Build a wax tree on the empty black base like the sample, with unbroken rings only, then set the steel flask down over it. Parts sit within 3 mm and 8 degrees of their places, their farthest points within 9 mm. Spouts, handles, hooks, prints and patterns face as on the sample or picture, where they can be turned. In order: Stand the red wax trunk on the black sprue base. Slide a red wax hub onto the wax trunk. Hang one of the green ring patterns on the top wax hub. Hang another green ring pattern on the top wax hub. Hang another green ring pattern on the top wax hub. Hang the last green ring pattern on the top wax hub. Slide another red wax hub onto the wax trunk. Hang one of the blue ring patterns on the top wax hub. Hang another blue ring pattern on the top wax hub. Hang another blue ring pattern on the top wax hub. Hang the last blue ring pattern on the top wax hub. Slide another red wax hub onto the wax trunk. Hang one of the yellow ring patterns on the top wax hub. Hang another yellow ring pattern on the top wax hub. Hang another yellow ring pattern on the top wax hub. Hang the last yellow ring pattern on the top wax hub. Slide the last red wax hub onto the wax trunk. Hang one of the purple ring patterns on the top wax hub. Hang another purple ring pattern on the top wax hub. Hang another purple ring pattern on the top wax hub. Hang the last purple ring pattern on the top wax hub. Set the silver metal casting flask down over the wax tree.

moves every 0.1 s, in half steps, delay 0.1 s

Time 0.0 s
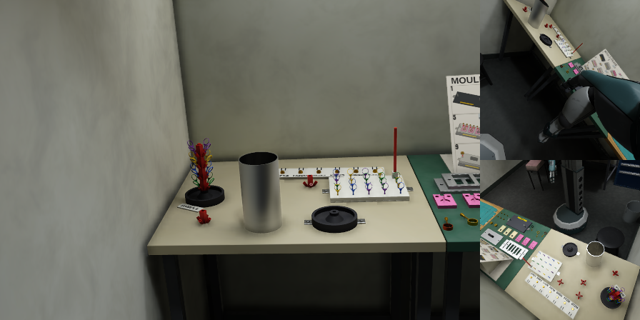C519 R639603440499600500481500598096t515488623i521606624m504606625e641473454

hold
B501500504
B505500513
B511500527
B516501542
B520501554
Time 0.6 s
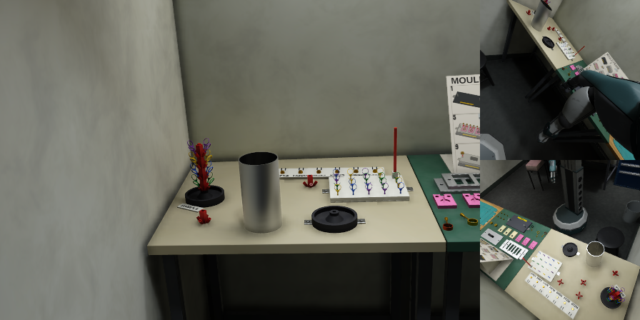C519 R634603443499600500473500596096t515488623i521606624m504606625e636473457

R498500500 B524501563
B528502570
B530502577
B530502579
B530502578
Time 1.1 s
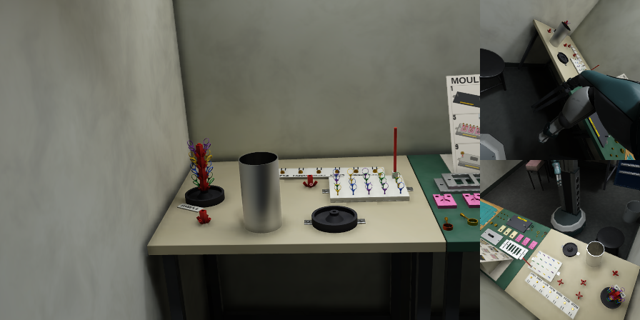C519 R619603449499600500451500587096t515488623i521606624m504606625e615473463

B529502577
B528502572
B525502564
B521501554
B516501541
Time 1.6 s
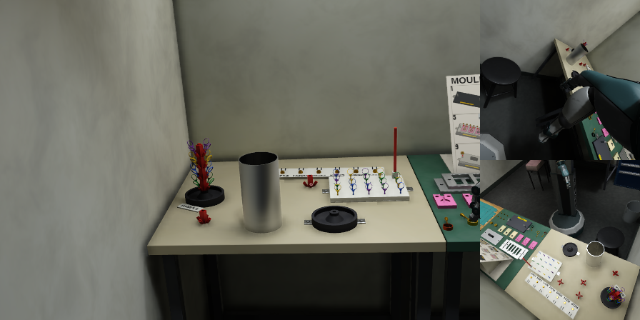C519 R602603452500600499431500573096t515488623i521606624m504606625e595473465

B511501529
B506501516
R502500501 B505501508
B513501511
B526501523
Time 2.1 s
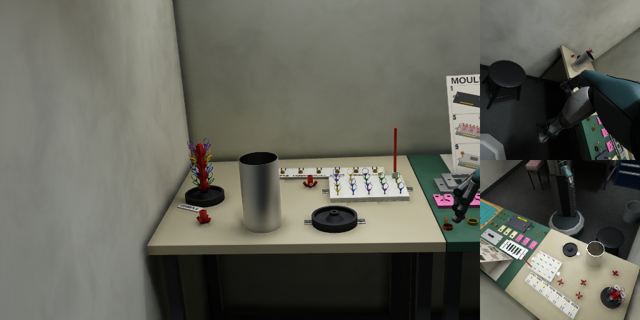C519 R597603452499600500426500568096t515488623i521606624m504606625e589473465

B540502534
R497502505 B551502543
B559503550
B564503555
B567504559
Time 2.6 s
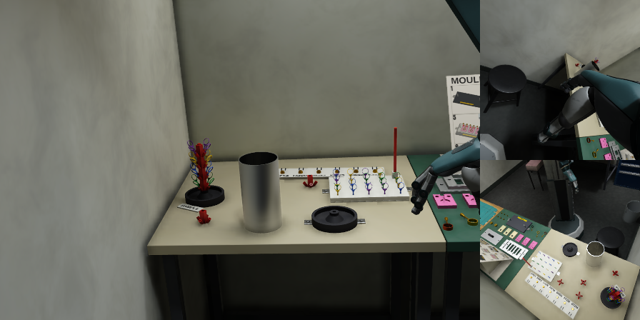C519 R581603468499600500416500555096t515488623i521606624m504606625e571473479

B566504558
B562503555
B555503548
B546502541
B535502531
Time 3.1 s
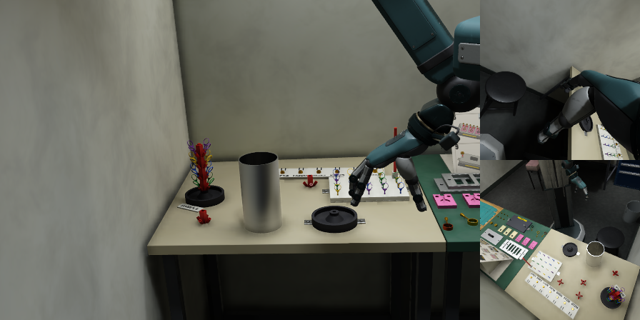C519 R557604483500600499407500537096t515488623i521606624m504606625e547473490

B522501518
hold
hold
R503498498
hold
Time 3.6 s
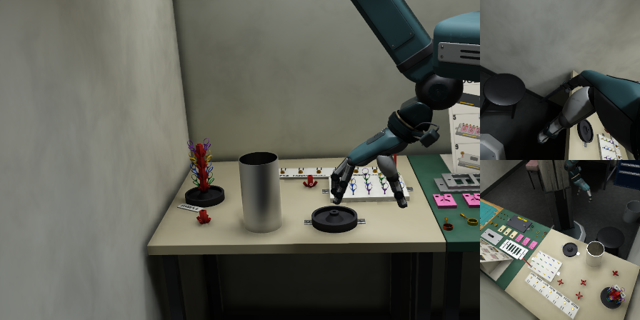C519 R555603484500600500406500535096t515488623i521606624m504606625e543473493

hold
hold
hold
hold
hold
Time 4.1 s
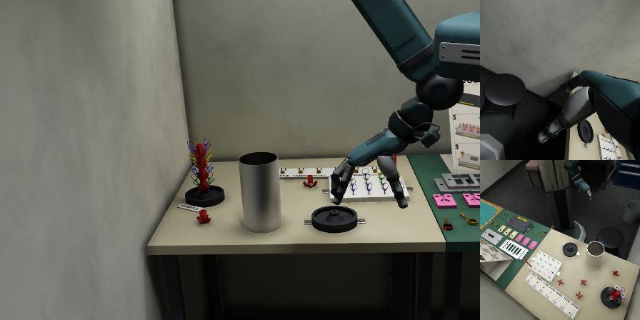C519 R555603484500600499406500535096t515488623i521606624m504606625e543473492

hold
hold
Ri499500500m500491500
Ri497500500m500470494
Ri495500500m501448474
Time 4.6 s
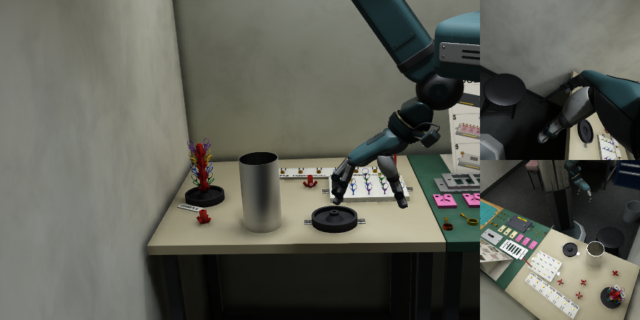C519 R554603484500600499406500535091t515488623i519606624m504584622e543473492

Ri495500500m502450454
Rm502471458
Rm501491476
hold
Rm500500498
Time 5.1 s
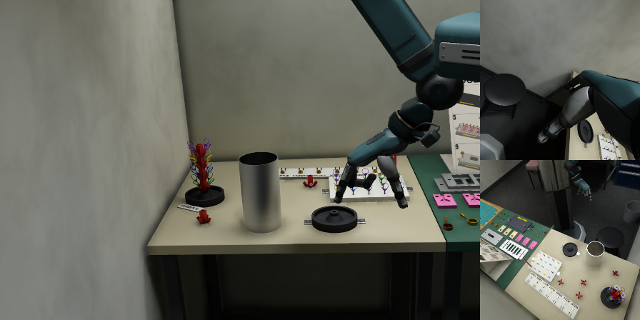C519 R554603484500600499406500535071t515488623i515605624m506544575e543473492

Rm500500499
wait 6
R507500515498510501500t500510502i500484502
R513500536497522502500t500512502i500483502
R525502567495540507500t500513501i500486501
R535502597493556511500t500510500i500490500
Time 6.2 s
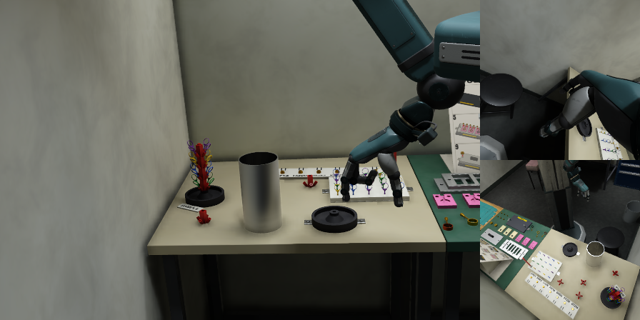C519 R557604490497600497413499548051t515500625i515589626m506544574e546474501

R546502619493568513500t500509500i500490500
R550500631494572515500t500509500i500490500
R552500634495572517500t500509500i500489500
R554498636495570517500t500508500i500488500
R555498635496564518500t500508499i500488499
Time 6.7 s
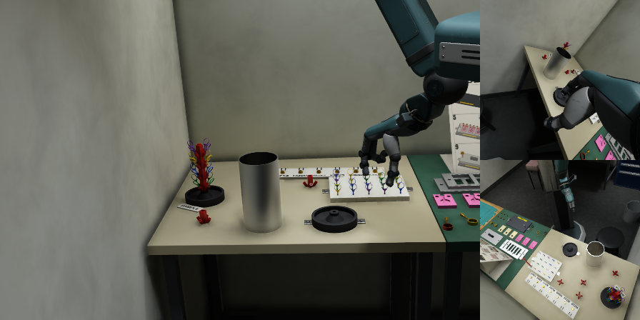C519 R568604522481598497457495590029t515513625i515572626m506544574e570474529

R554498636499560518500t500509499i500493499
R555500635501554517500t500510500i500496500
R555498635501552517500t500510500
R555498635502548519500t500509498i501489497m500500499
R555500635502544519500t500503500i500499500m501500500
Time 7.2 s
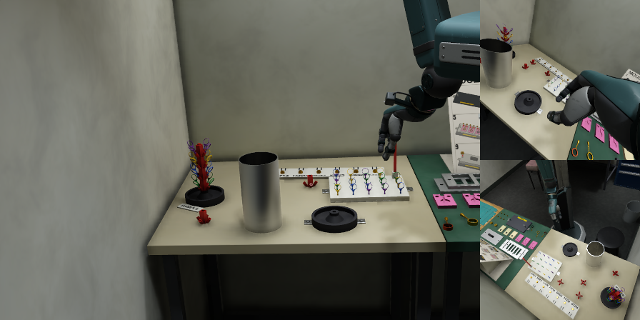C519 R580603557466594509505493600010t515527624i516562625m506544574e593471541

R554502633502540519500t501510497i502490497m500500499
R553502632502538519500t502522493i503481492m500500497
R553502632505536519500t499499501i499505501m499500500
R553500632505534519500t499491503
R553498632505532519500m500500502
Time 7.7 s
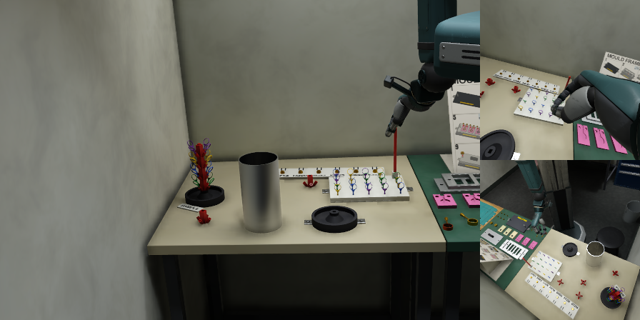C519 R592604591456587524539495592003t515533623i516560624m506544573e608473546

R553498632506530521500
R553502629508528519500
R552504627508526519500
R545514609505522516500
R535524587506516513500
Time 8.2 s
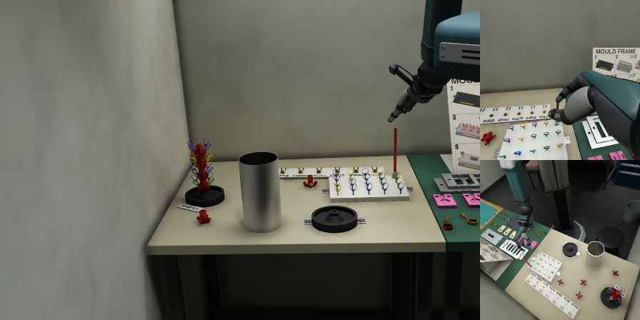C519 R604605626449576540562500579010t515529624i515564625m506544574e616484549

R521532550503510508500
R510534520502504503500
R504522502
R503508500
hold
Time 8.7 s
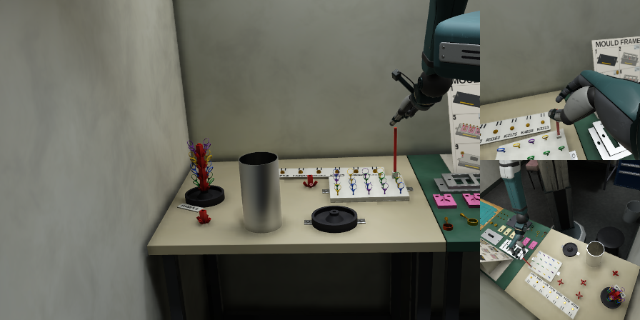C519 R606611631449574543564500577010t515529624i515564625m506544574e618493549

R500500500
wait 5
Re500500497
Re500498497
hold
R500498500e500498497
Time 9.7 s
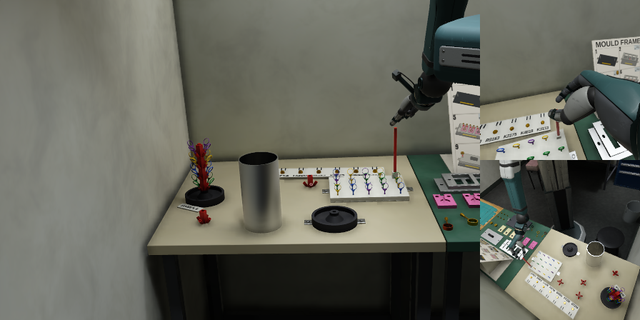C519 R606611631449574543564500577010t515529624i515564625m506544574e618493549

Re499500498
Re500500497
Re500500497
Re500500497
Re500500497
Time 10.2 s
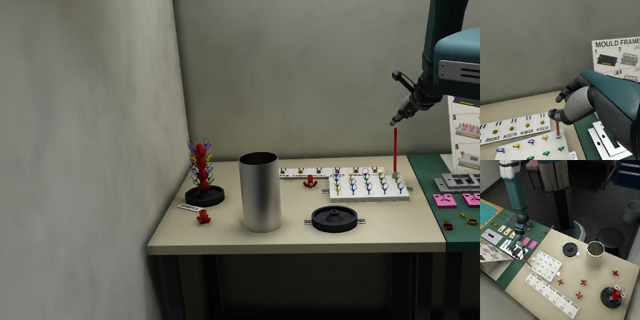C519 R606610631449574543564500577010t515529624i515564625m506544574e618493549

Re499500496
Re499502496
Re501502494
Re499502493
Re499502493
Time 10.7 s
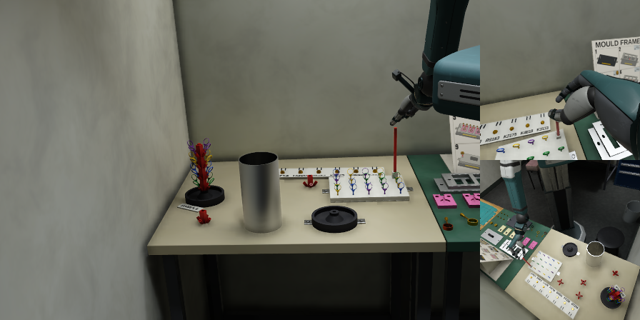C519 R606610631449574543564500577010t515529624i515564625m506544574e618494548

Re499502493
Re499502493
Re500504490
Re500504487
Re500506487
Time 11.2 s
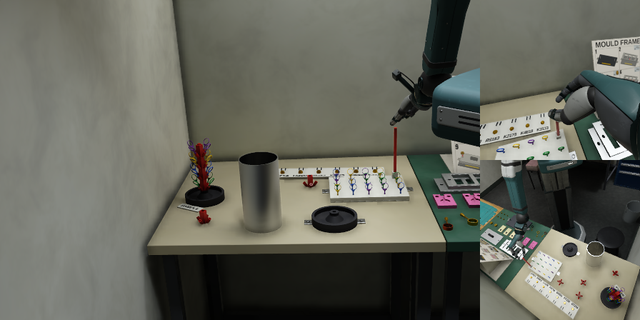C519 R606611630449574543564500577010t515529624i515564625m506544574e618495545

Re500504487
Re500504487
Re500506487
Re499506486
R498498501e500508484
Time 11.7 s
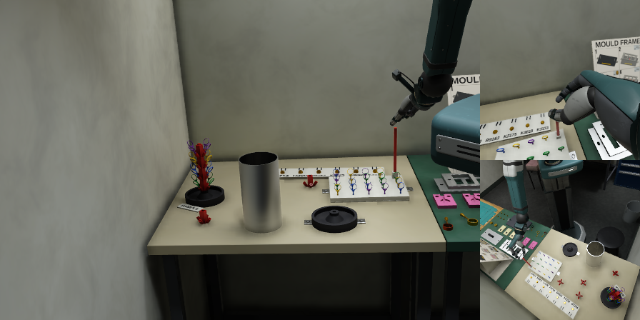C519 R606610631449574543564500577010t515529624i515564625m506544574e618496542

Re499508483
Re501510482
Re501510482
Re501512482
Re501512482
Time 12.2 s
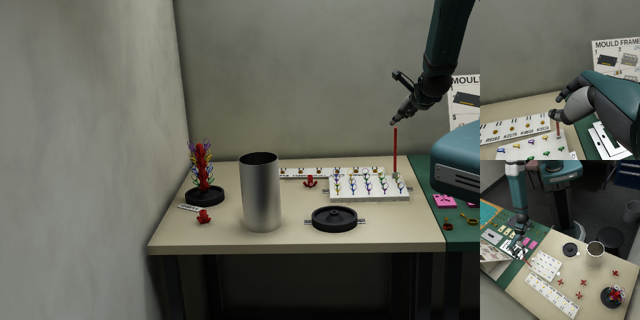C519 R606610631449574543564500577010t515529624i515564625m506544574e618499537

Re501512482
Re501512482
Re501514482
R500500500e500514480
Re501514479
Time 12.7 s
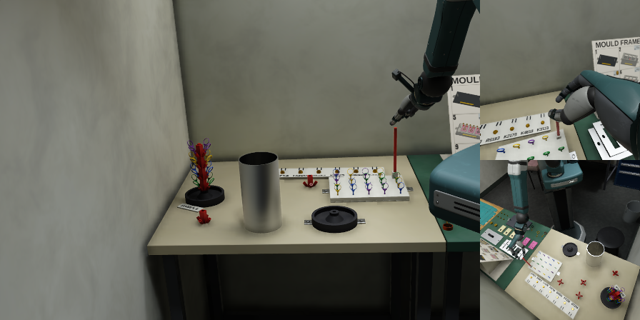C519 R606610631449574543564500577010t515529624i515564625m506544574e618502533

Re501516479
Re501516479
Re501516479
Re501518479
Re500520477
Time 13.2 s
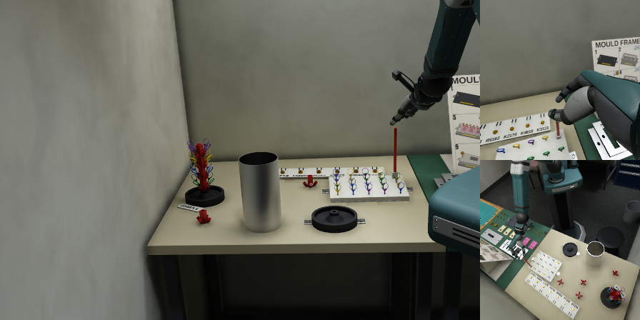C519 R606610631449574543564500577010t515529624i515564625m506544574e619506527

Re500522477
Re500522477
Re500522477
Re500522477
Re501524479
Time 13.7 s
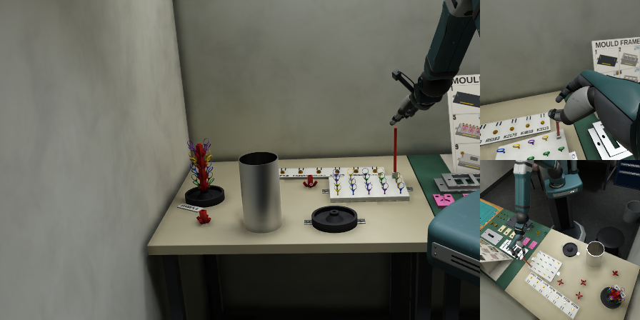C519 R606610631449574543564500577010t515529624i515564625m506544574e619512521

R500500500e500524477
Re501524479
Re501522482
Re500520484
Re500518487
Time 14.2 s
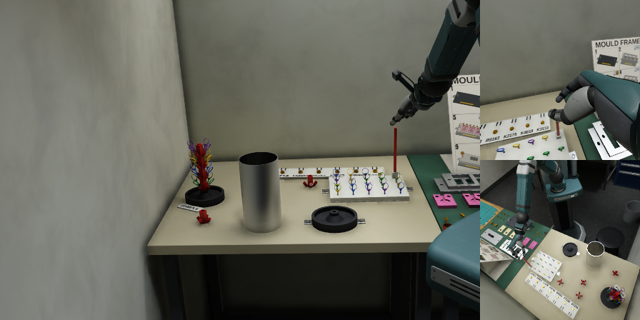C519 R606610631449574543564500577010t515529624i515564625m506544574e619518516

R500502500e500518487
Re501516489
Re500516490
Re501512492
Re499512493
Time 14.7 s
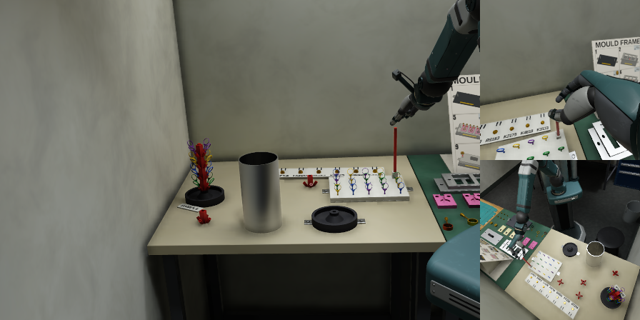C519 R606610630449574543564500577010t515529624i515564625m506544574e619522513

hold
R500502500e501510494
Re499508496
hold
hold
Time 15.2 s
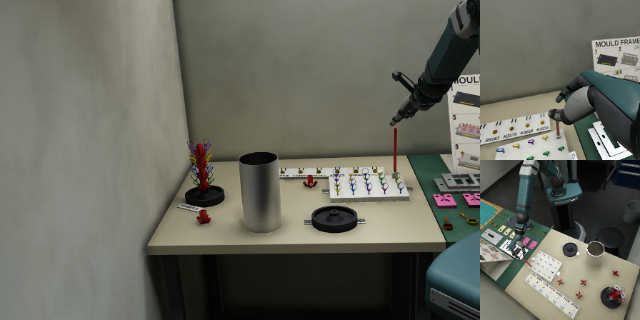C519 R606610631449574543564500577010t515529624i515564625m506544574e619524512

hold
hold
R500514500
R502526499501502502500
R502542499
R502552499501502502500
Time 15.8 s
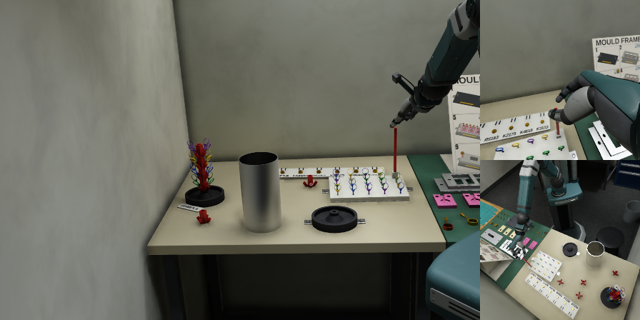C519 R606614630448574543565500576010t515529624i515564625m506544574e619525514

R500560500
R500560500
R500560500
R500558500
R500548500
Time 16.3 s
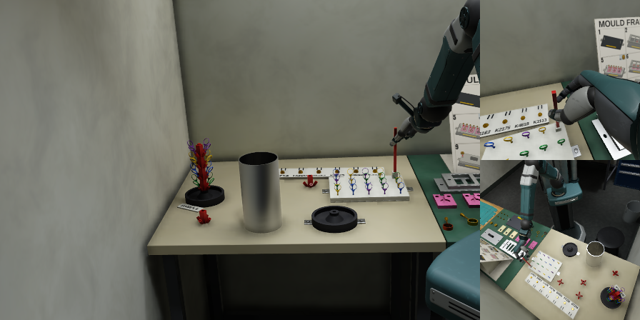C519 R606629630448573544565500576010t515529624i515564625m506544574e619532522

R500534500t500501500i500499500
R502518499t500505499i500496499m500500499
R500508500t500504500i500497500m499500500
Rt500503500i500498500m500500499
R500502500m500500501
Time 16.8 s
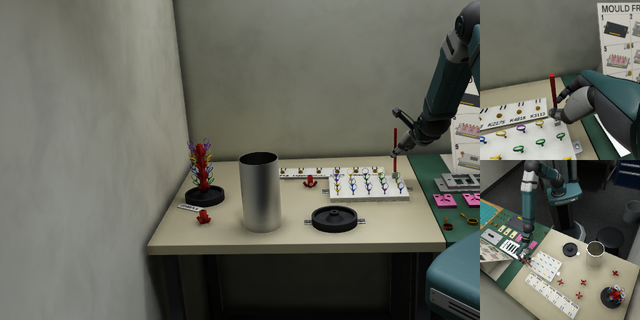C519 R606635630448573544565500576005t515532624i515561625m506544574e619534524

Rt500502499i500497499m501500500
Rt499503500i500496500m500500501
hold
Rt500502501i500497501
Rt500504500i500496500
Rt500505500
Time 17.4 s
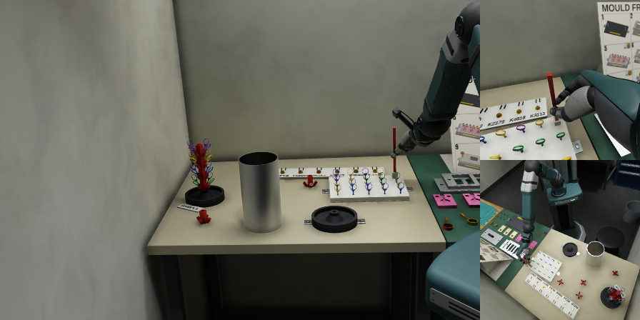C519 R606635630448573544565500576000t515535625i516558626m506544575e619534524

R500502500t501503499m500500499
Rt501504498i501495498m500500497
Ri501494498
R500498500t500506498i501493498m500500497
R500490500t500506499m500500497
